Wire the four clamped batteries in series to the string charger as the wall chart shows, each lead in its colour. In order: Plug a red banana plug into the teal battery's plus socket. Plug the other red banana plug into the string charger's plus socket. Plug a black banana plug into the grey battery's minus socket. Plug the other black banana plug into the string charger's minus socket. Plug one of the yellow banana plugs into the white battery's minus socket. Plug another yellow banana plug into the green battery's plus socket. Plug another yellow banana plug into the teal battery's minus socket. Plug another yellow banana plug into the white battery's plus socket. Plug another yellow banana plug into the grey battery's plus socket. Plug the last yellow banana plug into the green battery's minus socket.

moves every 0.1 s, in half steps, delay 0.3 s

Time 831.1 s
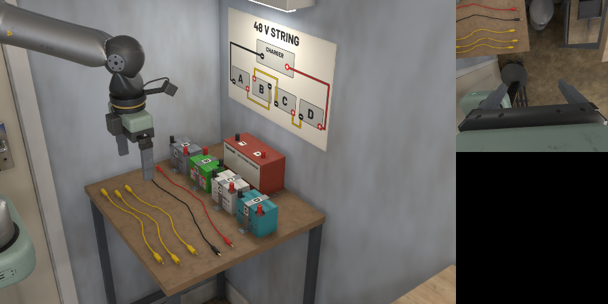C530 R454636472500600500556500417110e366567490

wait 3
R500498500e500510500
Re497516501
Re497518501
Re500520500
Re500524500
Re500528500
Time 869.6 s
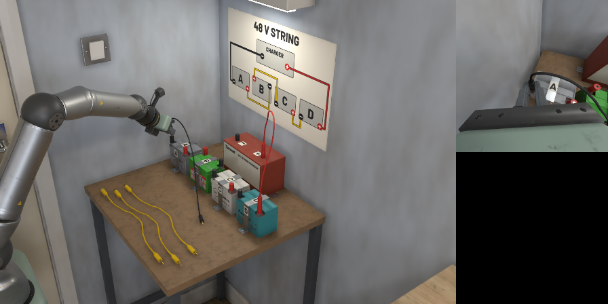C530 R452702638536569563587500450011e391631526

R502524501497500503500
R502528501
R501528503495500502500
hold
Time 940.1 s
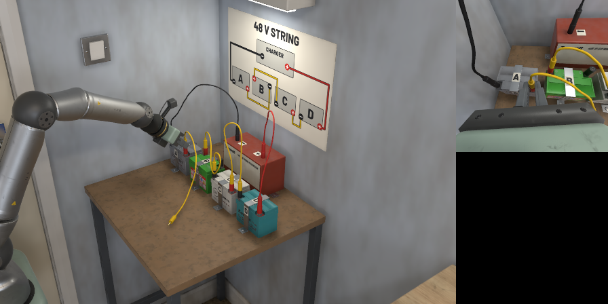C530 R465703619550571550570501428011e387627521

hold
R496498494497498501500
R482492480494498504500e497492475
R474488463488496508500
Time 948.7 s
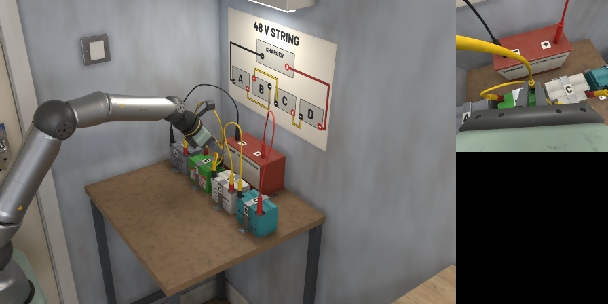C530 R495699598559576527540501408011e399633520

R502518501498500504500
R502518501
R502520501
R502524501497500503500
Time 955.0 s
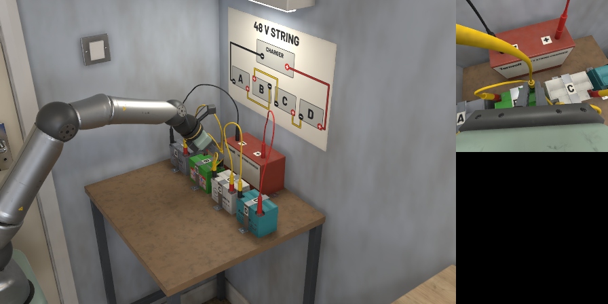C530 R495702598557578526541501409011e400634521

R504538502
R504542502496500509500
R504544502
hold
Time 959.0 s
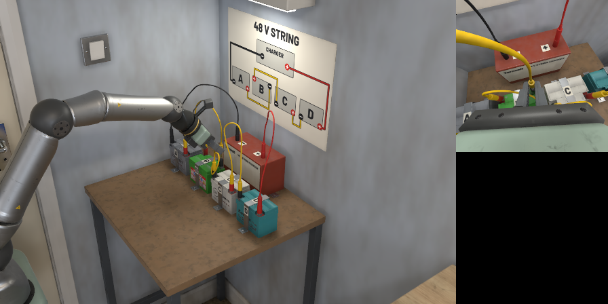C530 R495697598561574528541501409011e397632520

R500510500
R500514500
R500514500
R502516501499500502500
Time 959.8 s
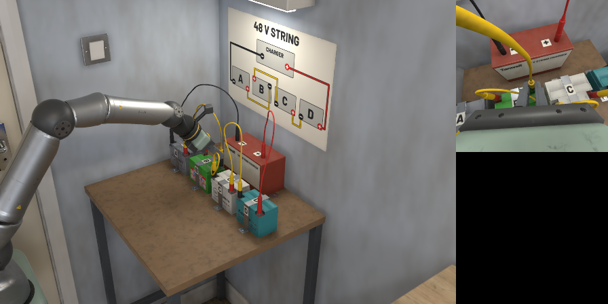C530 R495702598561575527541500409011e398633521

R502528501498500504500e514508497
R502530501
hold
hold
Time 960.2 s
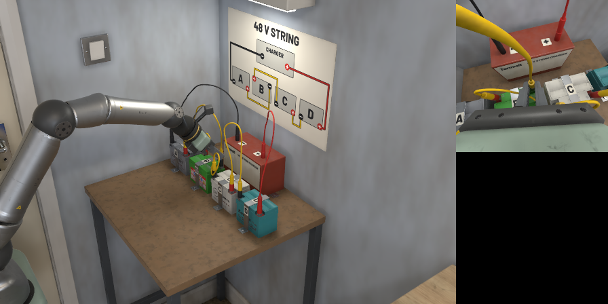C530 R495703598561575527541500409011e399633521

R502520501
R502514501498500504500
R502510501
R502504501499500502500
R500500500500500500500
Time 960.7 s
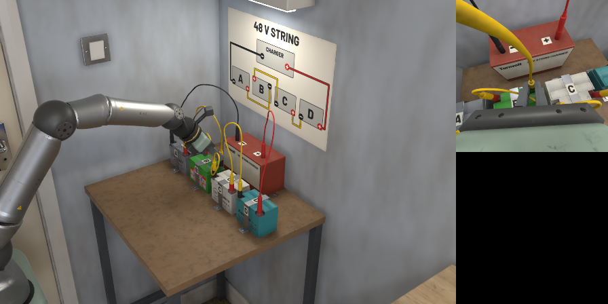C530 R495703598561575528541500409011e399633521

R500498500
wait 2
R500498500500500500513
hold
R500498500
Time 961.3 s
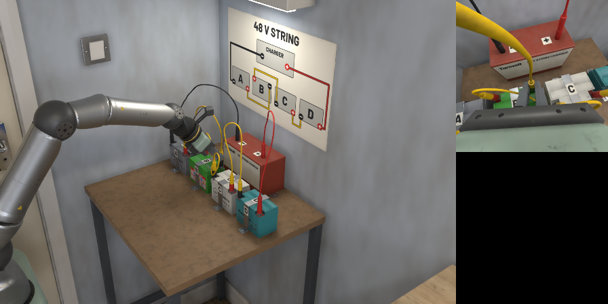C530 R495703598560575527541500409011e399633520

hold
R498496499
R487478495
R475456487
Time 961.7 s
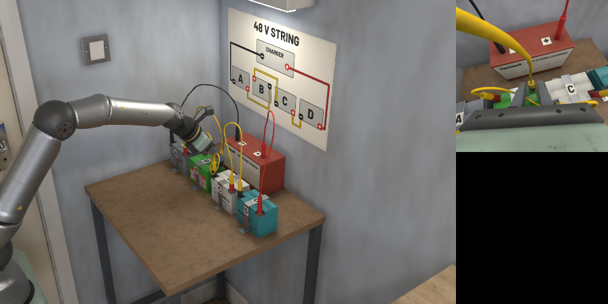C530 R495703598560575527541500409024e399633520

R458442476
R443440466
R430450456
R424466449500500500525
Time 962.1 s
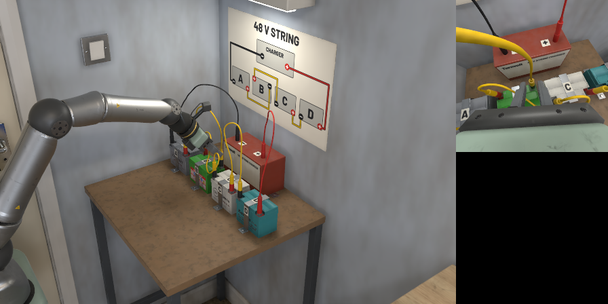C530 R491696596560575528541500409024e393629517

R422474444
R420476443500500500540
R423478445499500502540
R430480449499500502532
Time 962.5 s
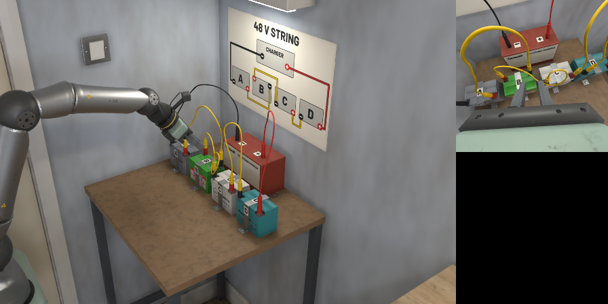C530 R478687588561574528541500409039e379622509

R444484462
R459488472
R480496485
hold
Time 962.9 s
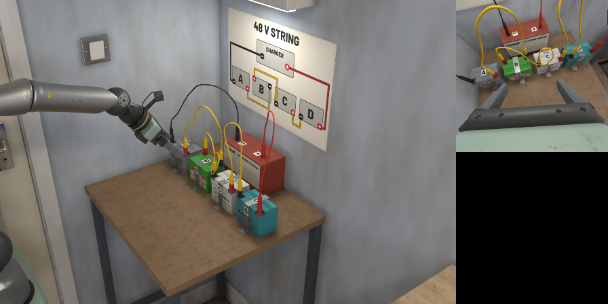C530 R461681576561574528541500409110e359616501

hold
hold
hold
hold
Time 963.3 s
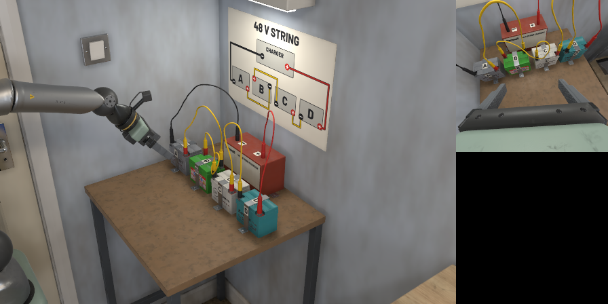C530 R455680572561575528541500409110e352616499

hold
hold
hold
hold
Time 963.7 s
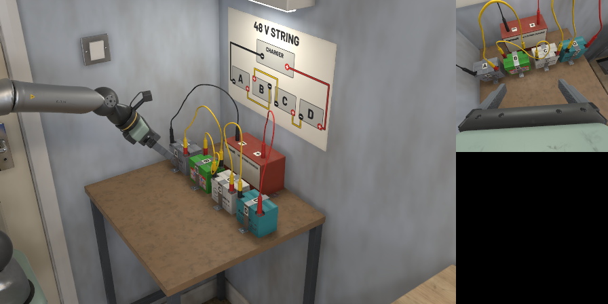C530 R455680572561575528541500409110e352616499

hold
hold
hold
hold
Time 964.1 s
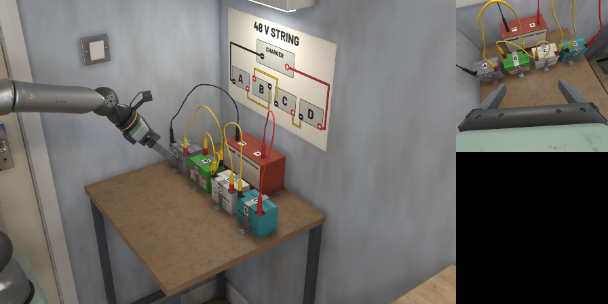C530 R455680572561575528541500409110e352616499

done
